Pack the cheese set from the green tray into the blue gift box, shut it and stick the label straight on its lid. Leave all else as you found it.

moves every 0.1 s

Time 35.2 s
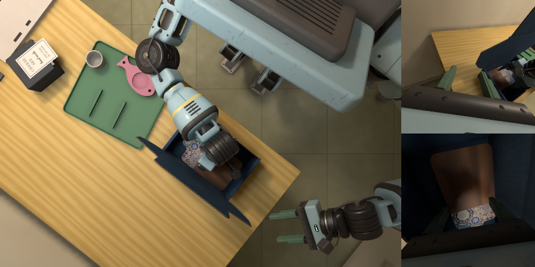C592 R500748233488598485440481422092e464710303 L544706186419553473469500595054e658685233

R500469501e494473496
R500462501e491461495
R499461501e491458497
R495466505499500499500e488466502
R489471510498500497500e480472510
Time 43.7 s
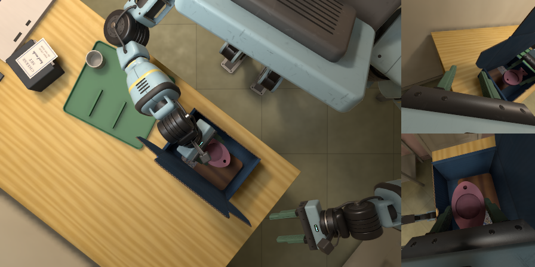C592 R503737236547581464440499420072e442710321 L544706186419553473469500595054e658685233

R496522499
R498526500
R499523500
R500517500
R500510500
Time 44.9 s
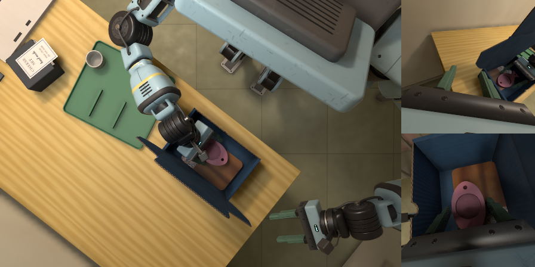C592 R502749236547581465441499419084e443716324 L544706186419553473469500595054e658685233

R500484500
R500470500
R500460500
R497457502500501500500
R494460505500503500500
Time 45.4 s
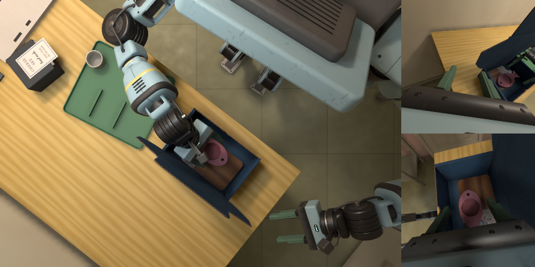C592 R501730236547581464440499420084e442708321 L544706186419553473469500595054e658685233

R485470511499508500500
R477483517499512499496
R470493522499515499500
R466498524500517499500 L500500500
R465500525500518499500
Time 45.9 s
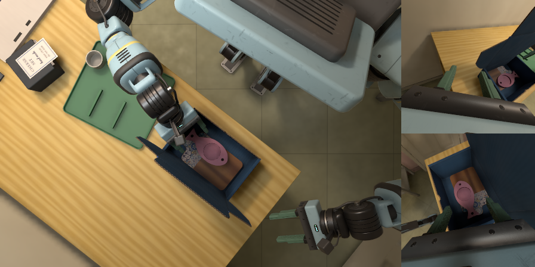C592 R486723247536580452421499439080e432705334 L544706186419553473469500595054e658685233

R464500526499519500500e481497541
R464501527499519500500
R464501527499518499500
R463502527499517499500
R462502528499517500500
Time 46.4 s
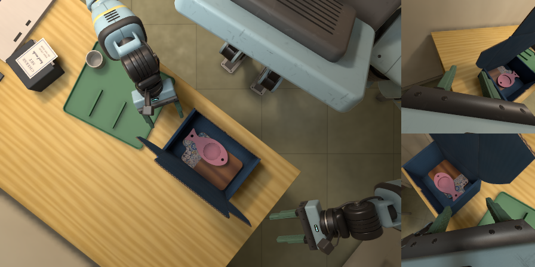C592 R466724262518578440405498470080e424705357 L544706186419553473469500595054e658685233

R462504530500516500500
R462506532500515499500
R460507533499513499500e499491551
R459508534499512500500e502487552
R459510535500512500500
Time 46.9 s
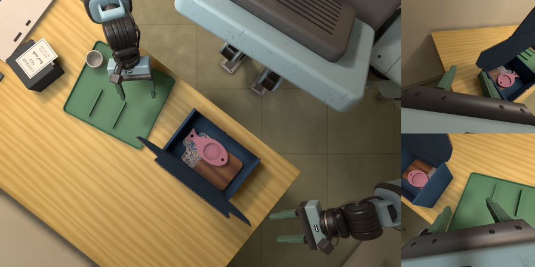C592 R444727280502577437400499496080e422701384 L544706186419553473469500595054e658685233

R459510536500511500500
R459510536500511500500
R459510536500511500500
R459511536499511499500
R458511536499511500500
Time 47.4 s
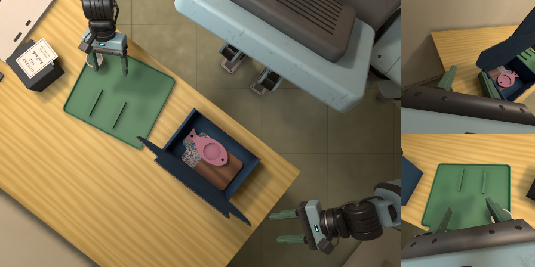C592 R422733300489577437401500517080e429691410 L544706186419553473469500595054e658685233

R460510535500510500500
R463509532500510500500
R473507524500508500500
R483505515500505500500
R491502507
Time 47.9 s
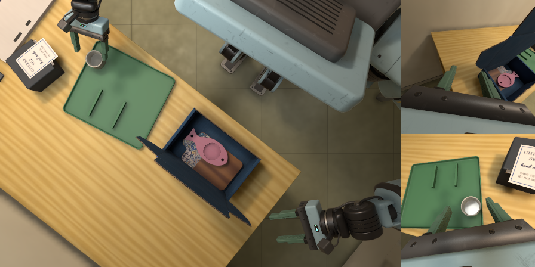C592 R406736313480576439405500531080e435682420 L544706186419553473469500595054e658685233

hold
hold
hold
R500505500
R498510500
R497516500
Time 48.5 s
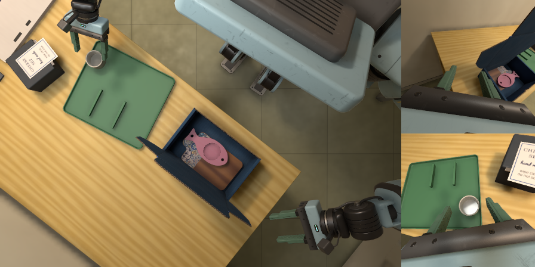C592 R406739314480577439405500531080e435682420 L544706186419553473469500595054e658685233

R497519499
R498520498
R499517497
R500512498
R500507499
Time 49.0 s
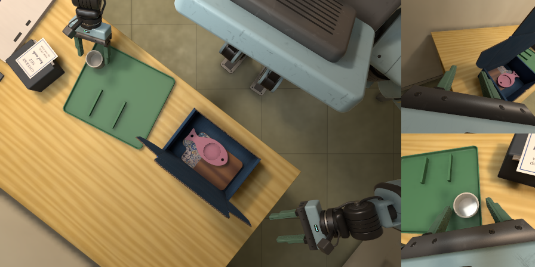C592 R405748312480577439405500531080e434686418 L544706186419553473469500595054e658685233

R499503499
hold
R500500500
R501500500500500500496
hold
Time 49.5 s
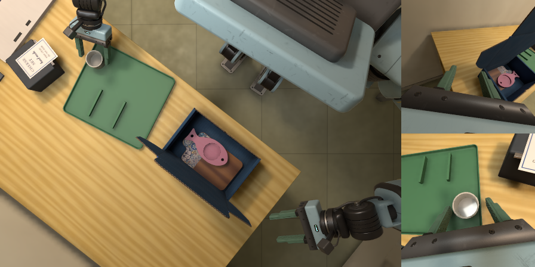C592 R405749312480577439405500531076e433686418 L544706186419553473469500595054e658685233

R500500500500500500496
hold
R500500500500500500496
hold
R500500500500500500496
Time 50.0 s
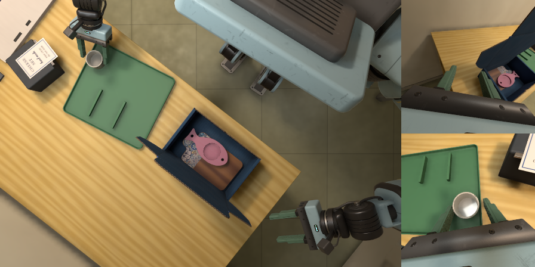C592 R405749312480577439405500531068e433686418 L544706186419553473469500595054e658685233

hold
R500500500500500500496
hold
R500500500500500500496
hold
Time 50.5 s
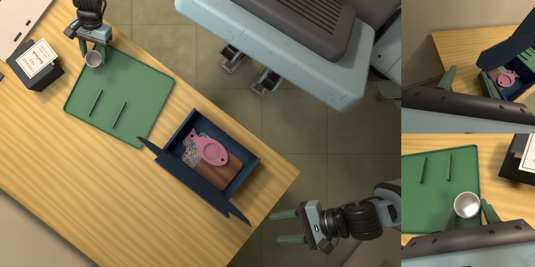C592 R405749312480577439405500531056e433686418 L544706186419553473469500595054e658685233

R500500500500500500496
hold
R500500500500500500496
hold
R500500500500500500496
hold
R500500500500500500505
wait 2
R500495500
R500489500
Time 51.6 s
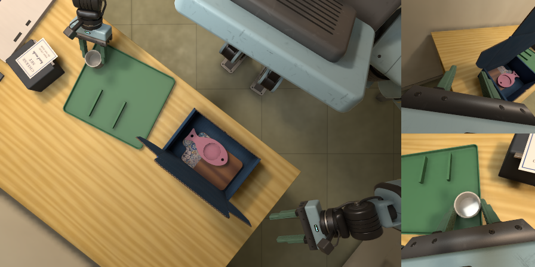C592 R405748312480577439405500531054e433686418 L544706186419553473469500595054e658685233

R501480499
R504474497500499500500
R512474490500496500500
R521478483500494500500
R529483475500492500500
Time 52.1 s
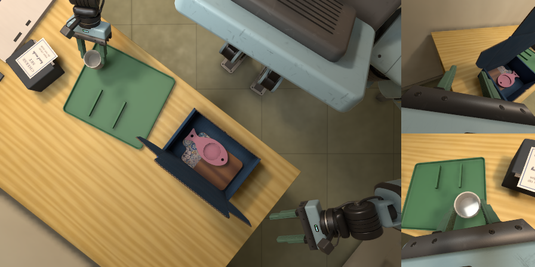C592 R410736308483577438403500526054e433685417 L544706186419553473469500595054e658685233

R535487470500490500500
R539489467500489500500e486515474
R540489467499488500500e487516470
R540489467499488500500e488519466
R540491468500489499500e488517463
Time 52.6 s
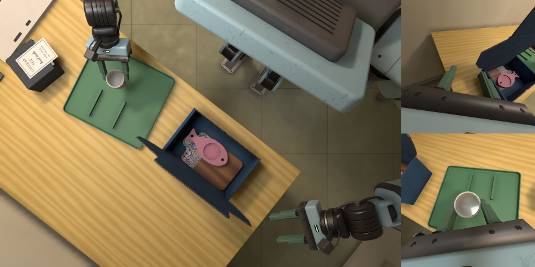C592 R431730291496577436400500505054e426695402 L544706186419553473469500595054e658685233

R539489467500489500500
R540489468500489500500
R540489468500489500500
R540490467500489500500
R540492466499489500500
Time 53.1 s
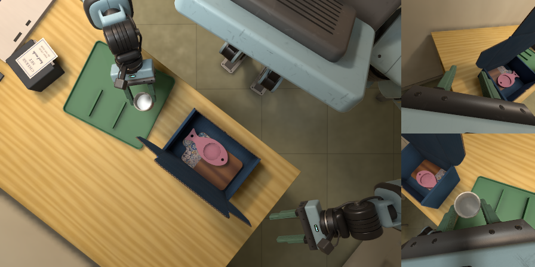C592 R453724273510577437401500484054e422703377 L544706186419553473469500595054e658685233

R539493466499489500500
R539494465500489500500e505503449
R540496464500489500500e509501448
R540497462499489500500e512501450
R539499461499490500500
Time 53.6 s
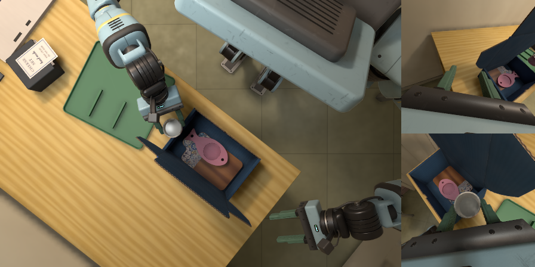C592 R475721253523576440407499464054e426705349 L544706186419553473469500595054e658685233

R539500461500490500500
R539499461500490500500
R539499461500490500500
R538500461499490500500
R535504464499491500500
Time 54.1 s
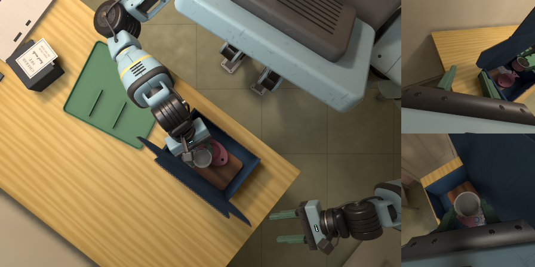C592 R496721231534577446416500446054e439704323 L544706186419553473469500595054e658685233

R530509467499493500500
R523516473499496500500
R515521479500498500500
R508518486
R504513492
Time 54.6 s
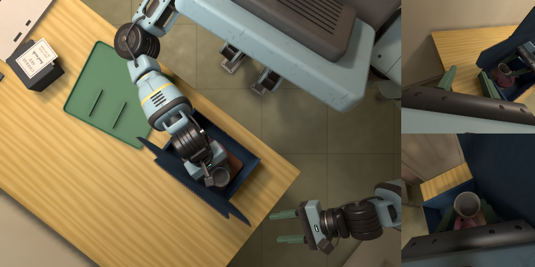C592 R508730218539577449420500440054e451706311 L544706186419553473469500595054e658685233

R501507497
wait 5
R500499500
hold
R500499500
hold
hold
R500501500500502500500
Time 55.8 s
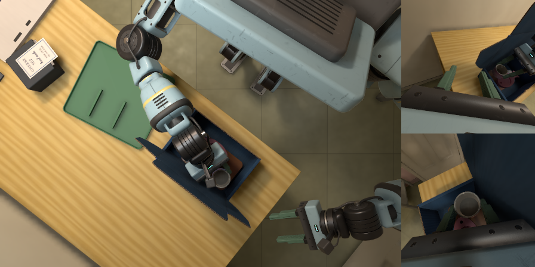C592 R508731217538577448420499440054e452707311 L544706186419553473469500595054e658685233

R501504500500505500500
R503508500500510500500
R504511499500513500500
R505517500499512500500
R503523500500509500500
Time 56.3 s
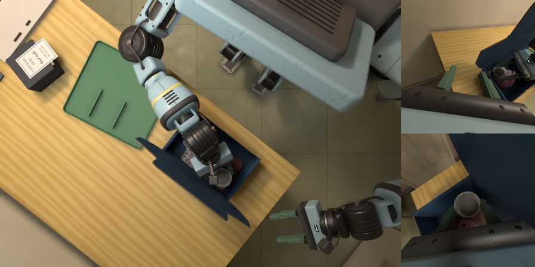C592 R510736217528576442411499455054e453710311 L544706186419553473469500595054e658685233

R501524500500505500500
R500521500
R500514500
R500507500500500500510
R500503500
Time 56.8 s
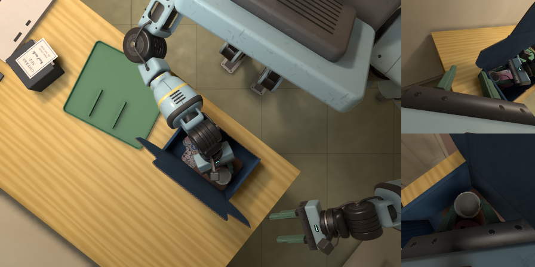C592 R510746217526576441409499459054e454715312 L544706186419553473469500595054e658685233

hold
hold
hold
hold
R500493500
R500485500
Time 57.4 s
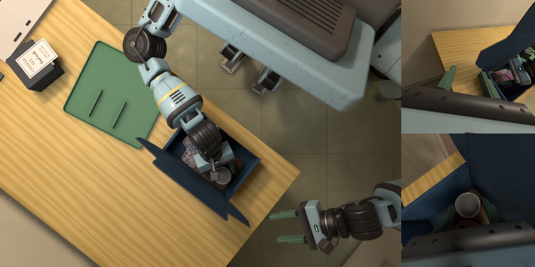C592 R510744217526576441409499459064e454715312 L544706186419553473469500595054e658685233

R500473500
R500463501
R497458504500501500500
R493460509499502500496
R484466518497505499500e480485512
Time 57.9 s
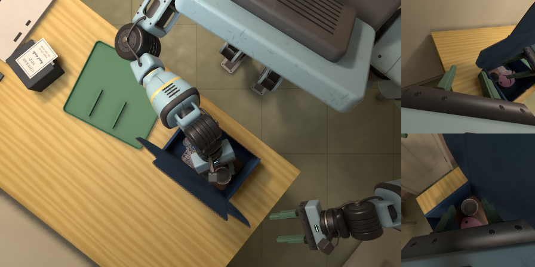C592 R508724220525575439408499461060e451706311 L544706186419553473469500595054e658685233

R476473528496507499496 L499500501500500500494
R470478535495508499500 L497502504500498499500
R467481538494509498500 L495505507501495498494
R464484538494509498500 L490509512503491496496
R462485536495509498500 L486512518504488494500
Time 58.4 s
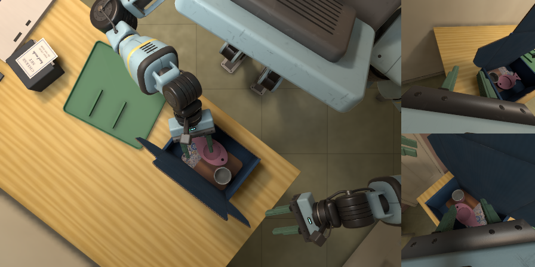C592 R490713239515568428403498477056e435704328 L541709190425557468460499592044e657685231

R459487533495509499500 L484514521505486493500
R458489530495509499497 L483515522505485493500e473500481
R456490526495508499497e482497547 L483515522505484493500
R454492524495508499500e485496549 L484515522505484493500
R452492522495508499500 L484515522505485493500
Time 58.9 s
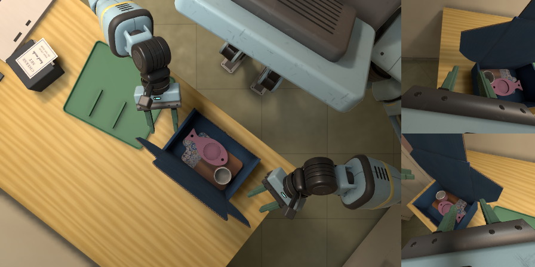C592 R466707254504560420400498494053e424704354 L532717203445570455435498576044e641685221

R452494521496508498500 L484517521505485494500
R454493520496507499500 L483518518504487494500
R458494518496507499500 L484519513503490495500
R468495513496505499500 L488515509502493497500
R481497508498503500500 L493509505502495498500
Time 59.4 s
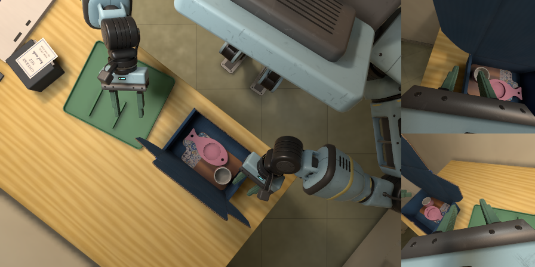C592 R445704264496554416400501505053e422702376 L524726210460577450422500562044e620689214

R492499504 L497504502
hold
L500501500
R500500500
hold
L500503500
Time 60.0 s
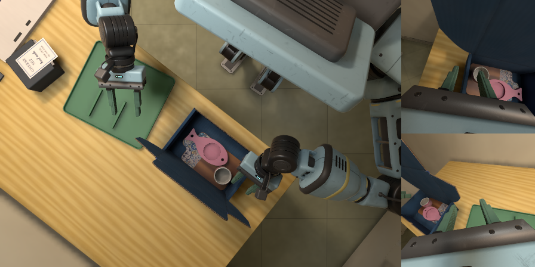C592 R443703264495554416400500506053e422702378 L524727211461578450421500561044e617689213

L500508499
L499516498
R499500499500501500500 L498522498500500500496
R496502494500502500500 L498523498
R493505489499504500500e500501491 L498521498500500500496
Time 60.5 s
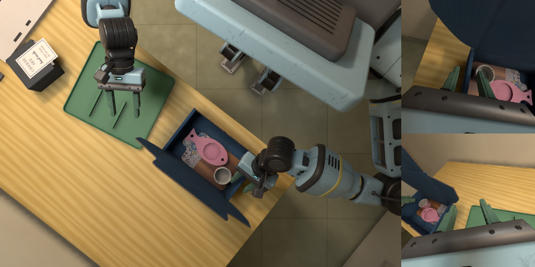C592 R442704263493554416400500508053e422702377 L523737210462578450421500561036e617694214

R488508480499507500500 L499516498
R482511471500510500500 L499509499500500500496
R480514467500512500500 L500504499
R480514467500512500500 L500502500500500500496
R488511473500509500500 L500500500
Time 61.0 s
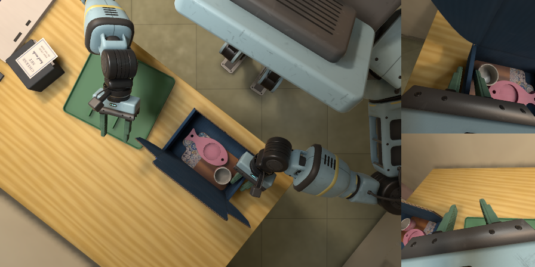C592 R433711247477554419404501527053e424707362 L523741209462578450421500561028e617696214

R498507481500506501500 L500500500500500500496
R508503493
R516500503500501500500 L500500500500500500496
R521499510
R523500513e500500503 L500500500500500500496
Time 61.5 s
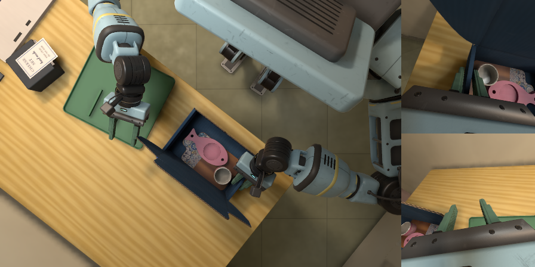C592 R439711247474554420405500531053e425710356 L522741209462578450421500561016e617696214

R524501511e500500501
R527501507500499500500e501502496 L501500500500500500496
R528500504500497500500
R527499500500495500500 L499500501500501500497
R523498496500491500500
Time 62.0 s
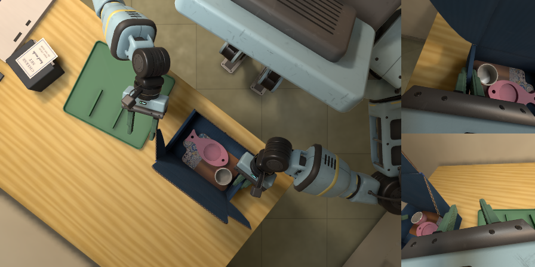C592 R453711249478553418403500526053e426710355 L523741209462578450421501561010e617696214

R519498494499486500500 L499500501500501500497
R514498493498483500500
R510498494497482500500
R508498493496482500500
R508499493496482500500
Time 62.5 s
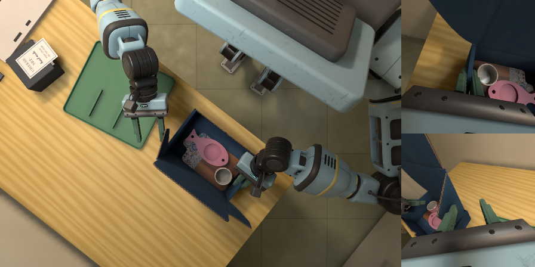C592 R459710246505549413400500494053e425710358 L523741209462578450421501561009e617696214

R508499492496481499500
R508498492496481499500
R508498491496481499500
R508498491496481499500
R508498491496482498500 L499500501500500500500
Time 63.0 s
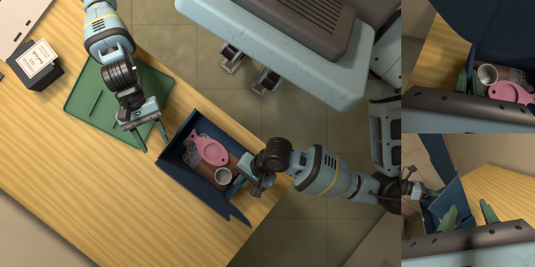C592 R463709241537542417409500459053e425709358 L523741209461578450421500561009e618696214

R509498491496482498500
R509498491496481497500
R510499491497481497500
R510498491497481497500
R511498492496482497500
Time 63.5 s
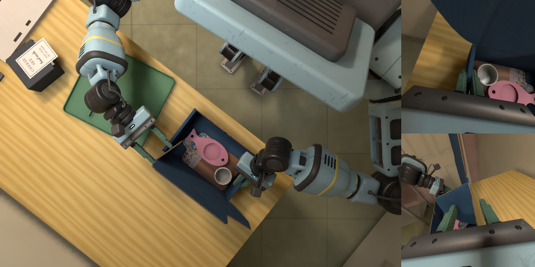C592 R468708236566534433429501430053e429713347 L523741209462578450421500561009e617696214

R511500494497486498500
R511501495498490500496
R509500495498495501500
R507500495499498501496
R503501495
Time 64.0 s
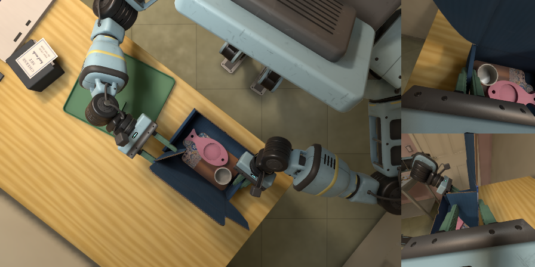C592 R472707234575531441439498421045e433715339 L523741209462578450421500561009e617696214

R499501495500500500496
R498501495
R498500496500501500496
hold
R499500499500500500496 L500500500500501500540
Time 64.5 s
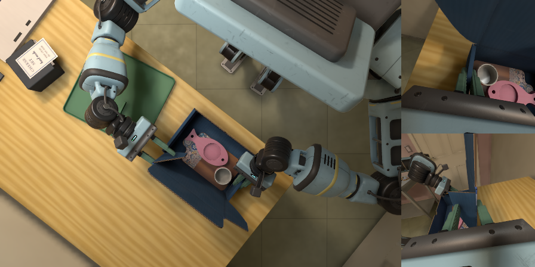C592 R471708232575531441439498421033e434714337 L523741209462578450421500561009e617696214

L500499500500501500540
R500501500500501500496 L500497500500501500540
L502491502499502501527e505493500
R500501500500500501496 L504483505499504502500e509490501
L508473507498508503500e519488503
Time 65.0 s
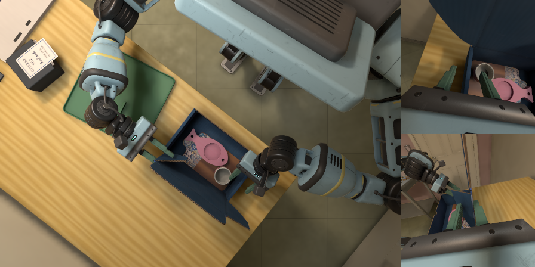C592 R471708232575531441439498421026e434714337 L524735211458576451424500565055e619694214

R500501500500500500496 L513467504497511505500e531485507
L519468492496513506500
R500501499500500500496 L523471479496515507500
L525475470496516507500
R500501499500501500496 L527477465496516507500
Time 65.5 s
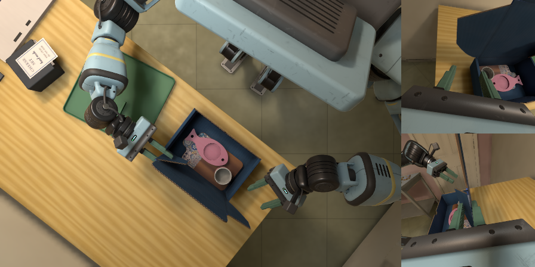C592 R471708232575531441439498421014e434714337 L535719202437566460444497583055e644687223

L527479465496516507500
R500501500500500500496 L525479467495515507500
L517478472495514507500
R500501500501500500497 L506477478496513506500
L500483487497509504500
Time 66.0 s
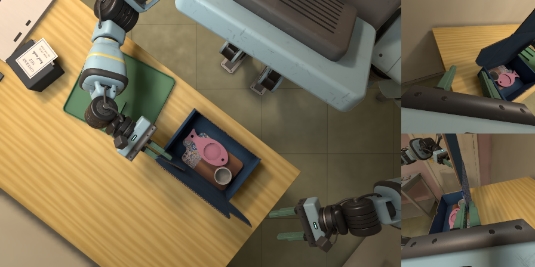C592 R471708232575531441439498421007e434714338 L545707186421555473467499594055e658684233

R500501499500500501497 L499493496
hold
hold
R499501499500502500505
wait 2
L499502500
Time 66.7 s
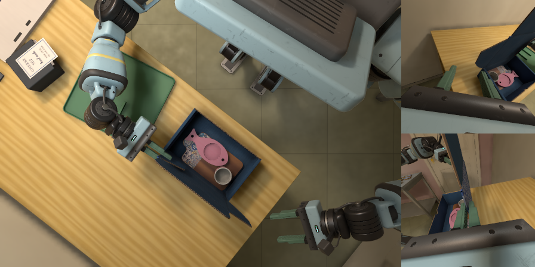C592 R471708232576531442440498420006e434714337 L545706186420554474469499595055e658684233

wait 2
L500500500
hold
L499500499
L495502495500498500500
L490504489499496500500
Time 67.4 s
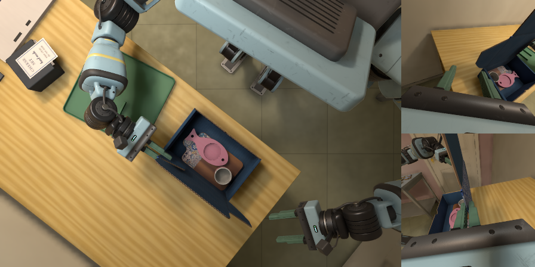C592 R471708232576531442440498420006e434714337 L544707185420554473468499595055e657685232

L483508481499493500500
L477511475499490501500
L474512472499488501500e472503481
L475511473499489501500
L477507481499491501500
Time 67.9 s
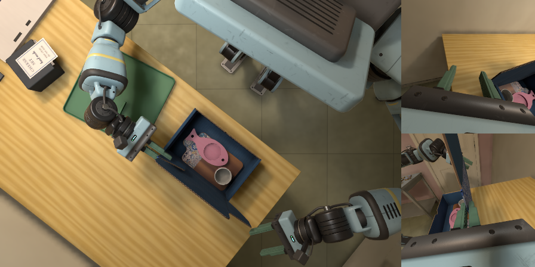C592 R471708232575531442439498420006e434714337 L532712173426553459452500588055e644687223

L483505493499494501500
L492503507
L500501517
L505500521
L507501524
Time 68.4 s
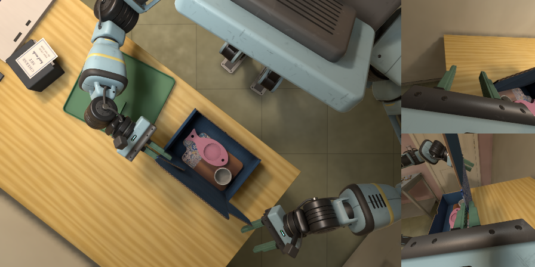C592 R471708232575530442439498421006e434714337 L529714176428551454447501585054e643688222

L504501527
L500500528
L496500527500502499500
R501501499500500501500 L494499525500504499500
L492499523500507500500
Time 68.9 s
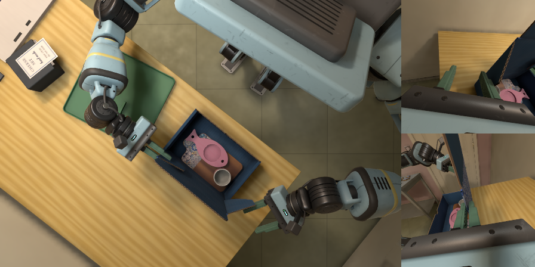C592 R471708232575531441438498421006e434714337 L529713190426552456449501586054e646688224

L490498520500510500500e498495499
L489498517500514499500
L487498515500516499500
L486499514501518498500
L486498512501517497500
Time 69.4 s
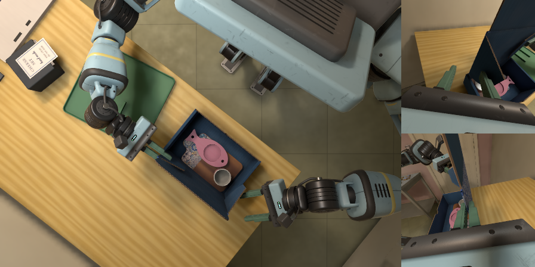C592 R471708232575531441439498421006e434714337 L523712199419553477473501596054e643687222

L488498508501513497500
R500501500 L492499507501510498500
R502501502497501503500 L497500506499506499500
R504501505494501505500 L502501506497504499500
R506502507491501507500 L505502508496504498500
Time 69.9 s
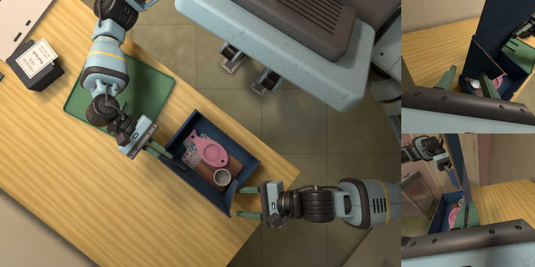C592 R472708233574531440439492421006e433715339 L520712203418556490490503599054e640686221

R507503509489501509500 L506504509495504497500
R509504511486500511500 L507506510493504497500
R509506512485500512500 L507507511493505497500
R509507512484500512500 L507508511493506496500
R509509511484500512500 L506509511493506496500
